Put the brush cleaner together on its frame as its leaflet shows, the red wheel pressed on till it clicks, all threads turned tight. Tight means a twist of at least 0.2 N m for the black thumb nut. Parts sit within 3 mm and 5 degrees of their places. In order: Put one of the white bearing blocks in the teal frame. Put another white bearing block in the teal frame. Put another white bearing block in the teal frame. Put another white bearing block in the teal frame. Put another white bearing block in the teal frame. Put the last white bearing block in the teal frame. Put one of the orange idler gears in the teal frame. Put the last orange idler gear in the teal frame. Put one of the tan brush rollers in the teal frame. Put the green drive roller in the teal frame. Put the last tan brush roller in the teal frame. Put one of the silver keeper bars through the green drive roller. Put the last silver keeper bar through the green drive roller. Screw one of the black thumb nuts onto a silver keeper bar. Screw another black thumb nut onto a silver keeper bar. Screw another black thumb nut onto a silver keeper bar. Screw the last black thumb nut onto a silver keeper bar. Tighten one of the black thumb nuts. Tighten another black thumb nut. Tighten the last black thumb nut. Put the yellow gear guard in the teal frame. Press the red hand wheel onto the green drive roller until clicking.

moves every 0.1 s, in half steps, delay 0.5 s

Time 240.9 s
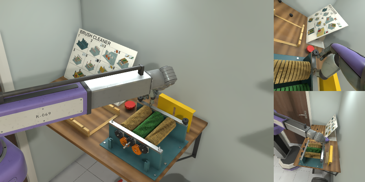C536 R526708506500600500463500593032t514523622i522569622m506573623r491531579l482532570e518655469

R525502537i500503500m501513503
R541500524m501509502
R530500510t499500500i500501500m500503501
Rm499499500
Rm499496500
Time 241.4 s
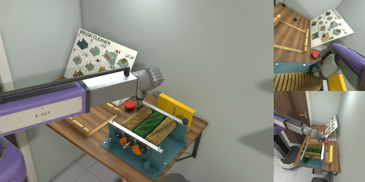C536 R514708508500600500463500593032t516523622i524570623m506568622r491531579l482532570e507656470

R500498497i499497500m499495499
R504498499m500495499
R521498501m500495499
R538498504i499496499m500494499
R542500494i498493499
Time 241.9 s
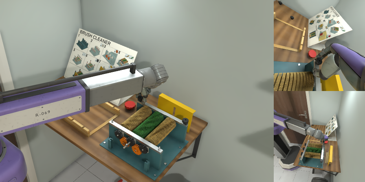C536 R519708511500600500462500593038t515523622i524574623m507577624r491531579l482532570e512656473

R534500480i498490499m500499500
R517498469i499490499m500501500
R500498466i500492499m500502500
R477498469i500498500
R459498473i501503501
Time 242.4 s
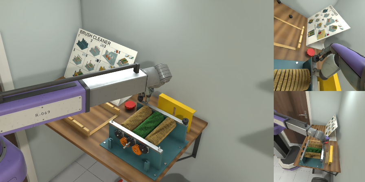C536 R525708512499600500463500593036t515523622i524577623m506571623r491531579l482532570e518656474

R446498480i501504501
R439498487t510496501i501505500
R441500503i500505500
R456504521t510496501i500502500m501508502
R480502531t501499500m501510503
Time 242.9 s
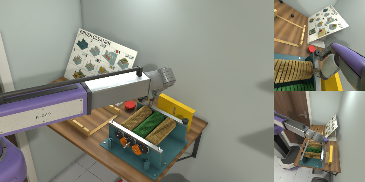C536 R524708505500600500463500593028t507526621i523567623m506572623r491531579l482532570e516656468

R500500531t499501500i500499500m500509502
R523498525t497501500m500501500
R535498521m500498500
R525498520
R507498518m499496499
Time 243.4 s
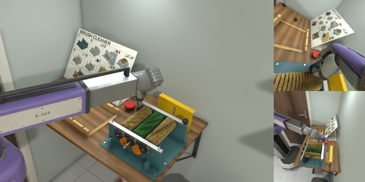C536 R514708507500600500463500593035t518522622i524573623m507572623r491531579l482532570e507656469

R496496513
Rm500499500
R497498500
hold
hold
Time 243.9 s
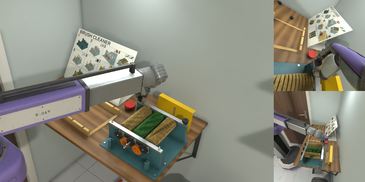C536 R519708513500600500463500593034t515523622i524572623m507573623r491531579l482532570e512656475

Rt500503500i500497500m500496500
Rt500507500i500493500m500494500
Rt500510500i500490500m500494500
Rt500504500i500495500m500494500
Rt499500500i500496500m500497500
Rt501512496i499495499m499494498r500499497l500500499
Rt502524490i498489497m499489495r500499496l501499497
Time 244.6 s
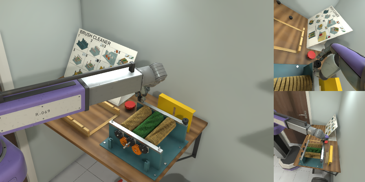C536 R518708514500600500463500593031t515524622i524571623m507570623r491531579l482532570e511656475

Rt504533485i498485495m499485493r500499496l502499496
R499498499500520500500i498485495r500499496l502500496
R499498499500558500500i497484495m500485493r500499496l502500496
R499496499500588500500r500499496l501499496
R500496500501598499500r500499496l501499496
R501498499500600497500r500499496l500499496
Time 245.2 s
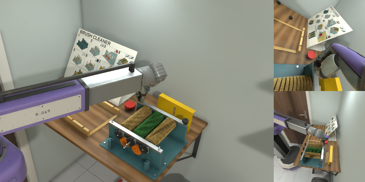C536 R518708514500600500463500593018t515530622i524563623m506563623r491531576l482531568e511656475

R501498499500602497500t507528487i498486496m498485493r500499496
R501498499500602497500t508526489i498488497m498486494r500499496l500500498
R503498497501600499500t510525490r500499496
R501498496501600499500t511524490i498489497r500500496l500501499
R501498496499602499500t512523491i498490497m500486494l500501499
